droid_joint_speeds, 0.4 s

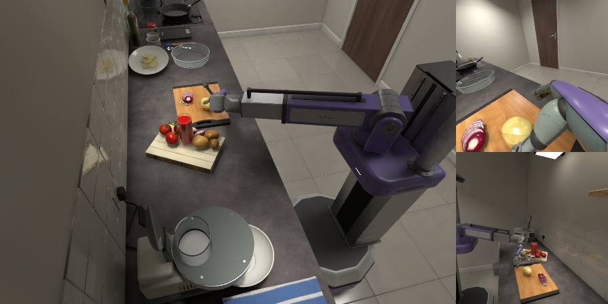R joints 25 84 139 -59 -79 153, 588 -454 95, 36 -66 -66, -88 -48 0, 93, tips 15 -9 122, 24 103 119, 6 105 123, -9 31 78, -19 32 71. Torso joints 683. Camera 776 629 930, -16 -65 -74, -97 22 1

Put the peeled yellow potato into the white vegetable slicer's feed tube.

[0.04, -0.13, 0.068, -0.03, 0.10, 0.10, 0.25, 0.000, 0.034, 0.000, 0.000, -0.019, 0.003, 0.000, -0.035, 0.000, 0.000, 0.000, 0.000, 0.000, 0.000, 0.000, 0.000]
